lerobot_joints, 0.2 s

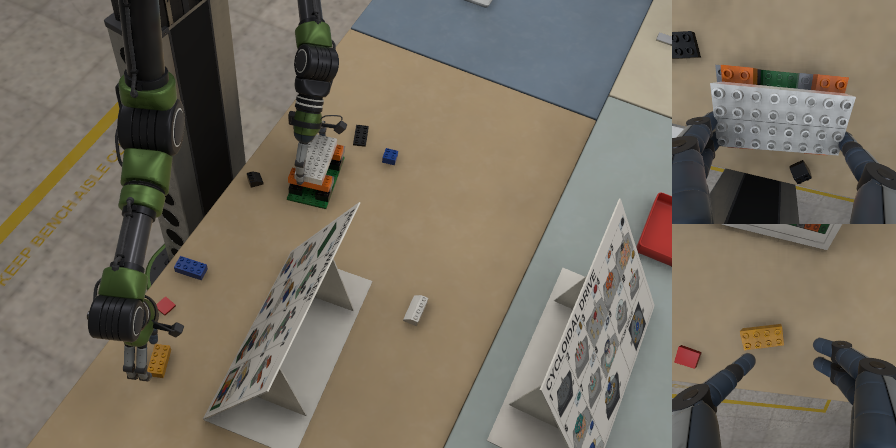R joints 61 7 68 1 -109 1, 252 -536 83, 5 -9 -99, 46 -88 10, 63, tips 0 -40 145, 12 40 146, -12 40 146. L joints -47 -31 99 26 -34 139, 203 49 80, 1 0 -100, 34 -94 0, 122, tips 0 66 146, 12 -73 145, -12 -73 145. Torso joints 823. Base. Camera 941 -926 1536, -32 48 -82, 81 58 2
{"right_j1.pos": 61.4, "right_j2.pos": 7.2, "right_j3.pos": 67.8, "right_j4.pos": 0.7, "right_j5.pos": -109.0, "right_j6.pos": 0.9, "right_grip.pos": 50, "right_thumb_x.pos": 0.0, "right_thumb_y.pos": -40.2, "right_thumb_z.pos": 145.0, "right_index_x.pos": 11.5, "right_index_y.pos": 39.7, "right_index_z.pos": 146.4, "right_middle_x.pos": -11.5, "right_middle_y.pos": 39.6, "right_middle_z.pos": 146.2, "left_j1.pos": -47.0, "left_j2.pos": -30.9, "left_j3.pos": 99.4, "left_j4.pos": 26.5, "left_j5.pos": -33.6, "left_j6.pos": 139.0, "left_grip.pos": 97, "left_thumb_x.pos": 0.0, "left_thumb_y.pos": 66.0, "left_thumb_z.pos": 145.7, "left_index_x.pos": 11.5, "left_index_y.pos": -73.1, "left_index_z.pos": 145.4, "left_middle_x.pos": -11.5, "left_middle_y.pos": -73.2, "left_middle_z.pos": 145.5, "t1.pos": 822.9, "forward.pos": 0.0, "left.pos": 0.0, "turn_left.pos": 0.0}

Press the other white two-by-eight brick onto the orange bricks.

{"right_j1.pos": 61.3, "right_j2.pos": 7.2, "right_j3.pos": 68.2, "right_j4.pos": 0.7, "right_j5.pos": -109.3, "right_j6.pos": 1.0, "right_grip.pos": 50, "right_thumb_x.pos": 0.0, "right_thumb_y.pos": -40.4, "right_thumb_z.pos": 145.0, "right_index_x.pos": 11.5, "right_index_y.pos": 39.6, "right_index_z.pos": 146.4, "right_middle_x.pos": -11.5, "right_middle_y.pos": 39.5, "right_middle_z.pos": 146.2, "left_j1.pos": -47.0, "left_j2.pos": -31.1, "left_j3.pos": 99.1, "left_j4.pos": 26.8, "left_j5.pos": -33.3, "left_j6.pos": 138.6, "left_grip.pos": 85, "left_thumb_x.pos": 0.0, "left_thumb_y.pos": 28.0, "left_thumb_z.pos": 147.9, "left_index_x.pos": 11.5, "left_index_y.pos": -37.3, "left_index_z.pos": 151.4, "left_middle_x.pos": -11.5, "left_middle_y.pos": -37.3, "left_middle_z.pos": 151.5, "t1.pos": 821.6, "forward.pos": -0.1, "left.pos": -0.1, "turn_left.pos": 0.0}
